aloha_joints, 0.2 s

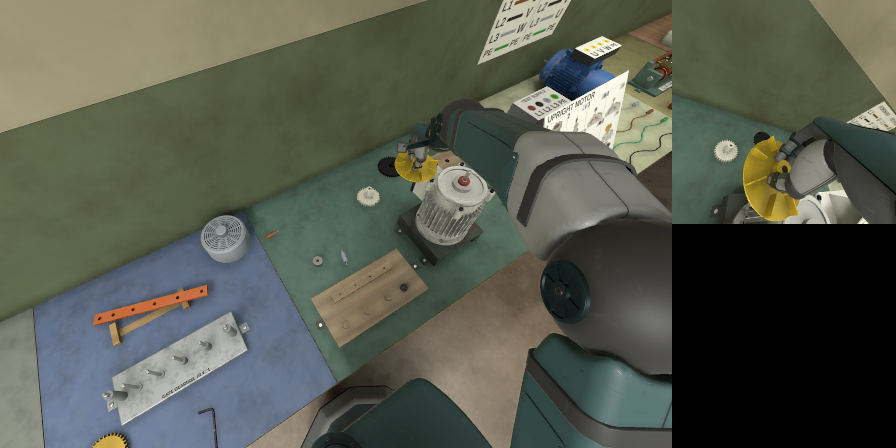R joints -57 34 84 25 0, 409 565 1074, 0 0 -100, 55 84 0, 16, tips 16 33 124, 21 62 124, 3 65 125. Torso joints 671. Base. Head 58 58. Camera -24 232 1609, 28 45 -85, 85 -53 0
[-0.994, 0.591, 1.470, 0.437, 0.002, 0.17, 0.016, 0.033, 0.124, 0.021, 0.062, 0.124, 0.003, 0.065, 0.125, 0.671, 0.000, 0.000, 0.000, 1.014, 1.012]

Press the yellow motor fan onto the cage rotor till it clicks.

[-0.917, 0.545, 1.472, 0.481, -0.001, 0.01, 0.017, 0.051, 0.118, 0.021, 0.052, 0.121, 0.004, 0.058, 0.122, 0.671, 0.000, 0.000, 0.000, 1.012, 1.011]
